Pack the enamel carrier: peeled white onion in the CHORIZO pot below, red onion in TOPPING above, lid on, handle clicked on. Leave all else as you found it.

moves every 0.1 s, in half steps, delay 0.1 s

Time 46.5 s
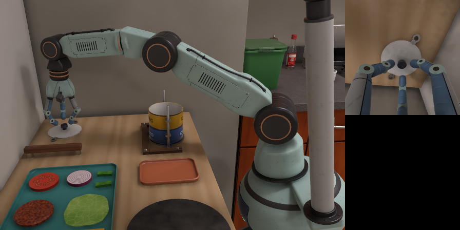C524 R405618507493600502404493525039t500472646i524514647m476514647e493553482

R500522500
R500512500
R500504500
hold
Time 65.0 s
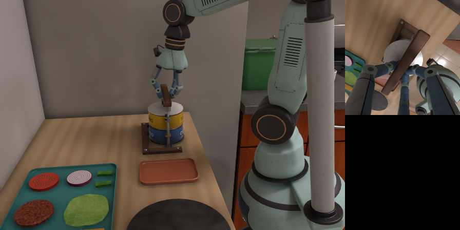C524 R496590491485599499599515508015t500478647i506511641m494511641e578505451

Rt500496500i504502500m496502500
Rt500492499i514504503m487504503
Ri518506505m483505505
Rt500497500i515503504m485503504
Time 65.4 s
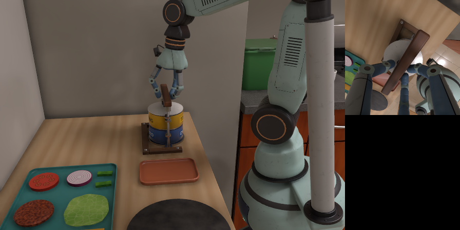C524 R496590491486599499599515508029t500471646i514514643m486514643e578505451

R500498500t500496500i511503502m488503502
R500478500t500493501i509503501m490503501
R504456499501500502500i507503501
R513430496505500509500t500496500
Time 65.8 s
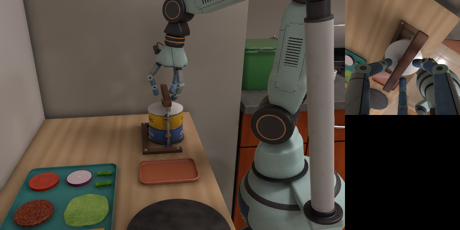C524 R496587491485599499599515508053t500464647i529518646m471518646e578505451

R526414489512500517500m498501500
R537420484516500524500
R541438485517502526500i501500500
R532460488514502523500m499500500
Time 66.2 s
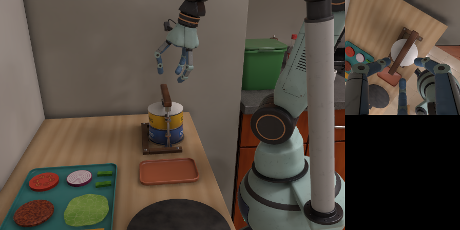C524 R501570489471595508595528510059t500462646i532519647m468519646e593508442

R522478491511500515500
R510490497
R503498501501500502500
hold
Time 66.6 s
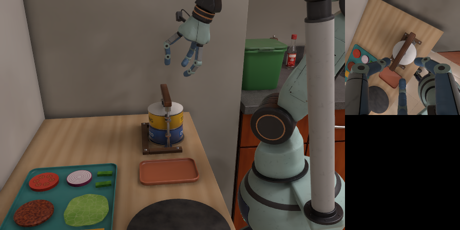C524 R505565488462591514592537512059t500462646i533519647m467519646e604513435

hold
hold
hold
hold
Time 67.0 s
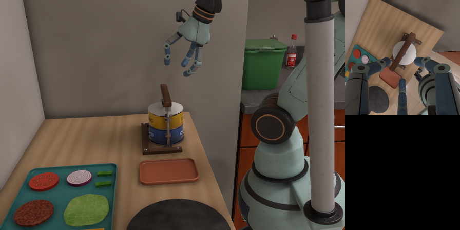C524 R505565488462591514592537511060t500462646i533519647m467519646e604514435

hold
hold
hold
hold
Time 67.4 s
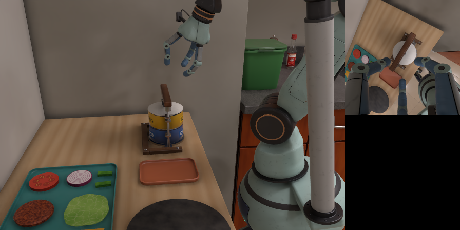C524 R505565488462591514592537511060t500462646i533519647m467519646e604513435

done
